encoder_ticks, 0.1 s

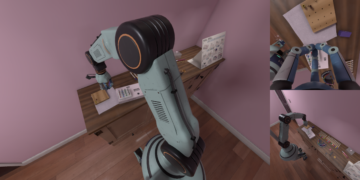R joints -14 24 92 -2 56 68, 504 123 140, 1 0 -100, 60 -80 1, 3, tips 0 -8 146, 9 4 146, -9 5 147. Torso joints 290. Base. Head -31 52. Camera 36 170 645, 53 -32 -78, -52 -85 0
1891,2326,3094,2025,2688,2820,3,0,-8,146,9,4,146,-9,5,147,290,0,0,2048,1691,2634

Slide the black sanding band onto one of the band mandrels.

1955,2273,3175,2034,2666,2703,0,0,0,142,-2,-1,140,2,-2,140,290,0,0,2048,1691,2635
